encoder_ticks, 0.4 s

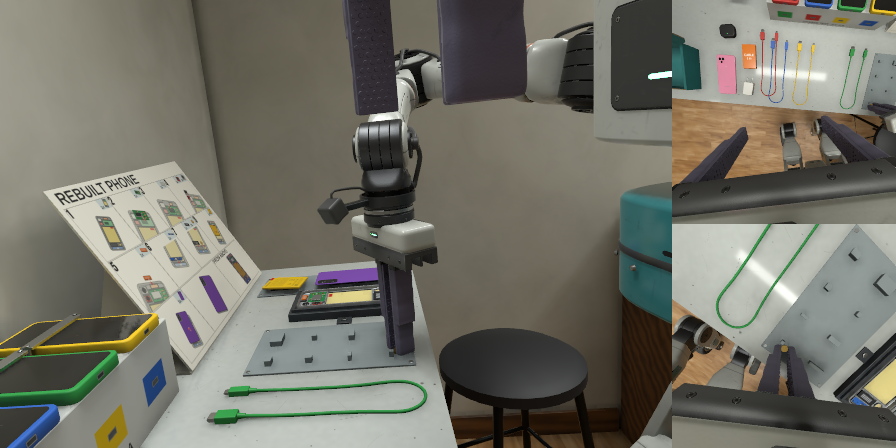R joints 103 60 -118 129 -95 73 -128, 344 -241 17, 0 0 -100, 28 -96 0, 11. L joints 133 29 -103 90 -53 99 -120, 422 126 326, 0 0 -100, 0 -100 0, 128. Torso joints 272. Camera 494 344 313, -14 -97 -21, -98 16 -11
3222,2728,703,3514,961,2875,589,11,3560,2374,879,3067,1446,3176,680,128,272

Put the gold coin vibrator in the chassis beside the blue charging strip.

3267,2769,708,3526,999,2907,666,9,3558,2375,878,3072,1445,3172,682,128,274
